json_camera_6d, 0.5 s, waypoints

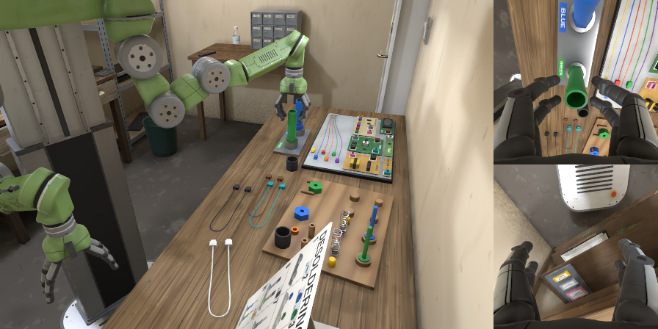R -396 268 807, 3 86 51, 78 -34 53, 126, tips 18 -74 147, 18 74 147, -18 74 147, -18 -74 147. L 167 -179 1241, 3 86 52, 96 12 -25, 47, tips 19 31 147, 18 -32 147, -18 -32 147, -18 32 146. Base. Camera 1427, -3 -86 -51
{"right": {"position": [-0.396, 0.268, 0.807], "rotation": [-0.628, -0.384, 0.676, 0.777, -0.344, 0.527], "gripper": 0.126, "thumb": [0.018, -0.074, 0.147], "index": [0.018, 0.074, 0.147], "middle": [-0.018, 0.074, 0.147], "ring": [-0.018, -0.074, 0.147]}, "left": {"position": [0.167, -0.179, 1.241], "rotation": [0.279, -0.502, 0.818, 0.960, 0.122, -0.253], "gripper": 0.047, "thumb": [0.019, 0.031, 0.147], "index": [0.018, -0.032, 0.147], "middle": [-0.018, -0.032, 0.147], "ring": [-0.018, 0.032, 0.146]}, "base": [0.000, 0.000, 0.000]}

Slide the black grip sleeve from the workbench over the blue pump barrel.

{"right": {"position": [-0.397, 0.268, 0.807], "rotation": [-0.629, -0.384, 0.676, 0.777, -0.345, 0.526], "gripper": 0.126, "thumb": [0.018, -0.074, 0.147], "index": [0.018, 0.074, 0.147], "middle": [-0.018, 0.074, 0.147], "ring": [-0.018, -0.074, 0.147]}, "left": {"position": [0.166, -0.208, 1.220], "rotation": [0.304, -0.506, 0.807, 0.952, 0.134, -0.275], "gripper": 0.051, "thumb": [0.019, 0.033, 0.147], "index": [0.018, -0.034, 0.147], "middle": [-0.018, -0.034, 0.147], "ring": [-0.018, 0.034, 0.146]}, "base": [0.000, 0.000, 0.000]}
